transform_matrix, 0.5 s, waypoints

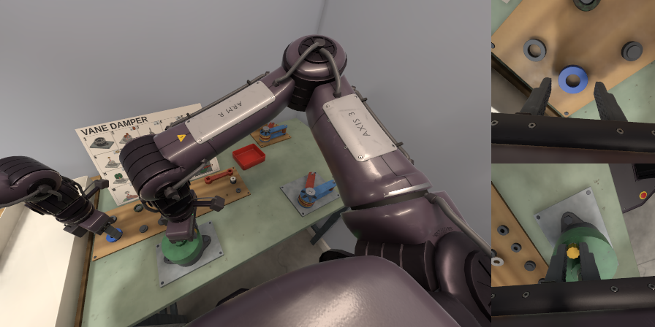R 351 19 113, 0 0 -100, -94 33 0, 16. L 503 272 38, 0 0 -100, -70 -72 1, 57. Base. Camera 128 -34 571, 62 -30 -72, -44 -90 0
right matrix: -0.334 -0.943 -0.003 0.351 -0.943 0.334 -0.001 0.019 0.002 0.002 -1.000 0.113; gripper: 0.016
left matrix: 0.716 -0.698 -0.003 0.503 -0.698 -0.716 -0.005 0.272 0.001 0.006 -1.000 0.038; gripper: 0.057
base: 0.000 0.000 0.000

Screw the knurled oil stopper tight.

right matrix: -0.329 -0.944 -0.004 0.351 -0.944 0.329 0.000 0.019 0.001 0.003 -1.000 0.113; gripper: 0.000
left matrix: 0.716 -0.698 -0.002 0.502 -0.698 -0.716 -0.005 0.273 0.002 0.005 -1.000 0.015
